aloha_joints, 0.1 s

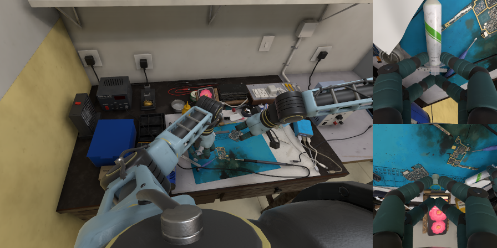R joints 71 29 -109 96 48 -48 -22, 477 -41 110, 33 22 -92, -33 94 11, 6, tips 18 -10 131, 19 12 131, -19 6 131, -19 -6 131. L joints 35 18 -58 71 -140 86 -83, 450 123 42, -8 6 -99, -59 -81 0, 12, tips 19 13 130, 19 -15 130, -19 -5 127, -19 5 127. Torso joints 816. Camera 106 239 653, 62 -11 -77, -14 -99 3
[0.612, 0.313, -1.016, 1.248, -2.449, 1.508, -1.453, 0.11, 0.019, 0.013, 0.130, 0.019, -0.015, 0.130, -0.019, -0.005, 0.127, -0.019, 0.005, 0.127, 1.238, 0.503, -1.904, 1.673, 0.841, -0.845, -0.386, 0.05, 0.018, -0.010, 0.131, 0.019, 0.012, 0.131, -0.019, 0.006, 0.131, -0.019, -0.006, 0.131, 0.816]

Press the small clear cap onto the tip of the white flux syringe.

[0.589, 0.389, -1.002, 1.443, -2.434, 1.572, -1.401, 0.00, 0.019, -0.005, 0.121, 0.019, 0.014, 0.114, -0.019, 0.011, 0.118, -0.019, -0.007, 0.122, 1.287, 0.557, -1.844, 1.643, 1.181, -0.746, -0.615, 0.00, 0.018, -0.004, 0.129, 0.019, 0.002, 0.127, -0.019, -0.001, 0.128, -0.019, 0.001, 0.128, 0.816]
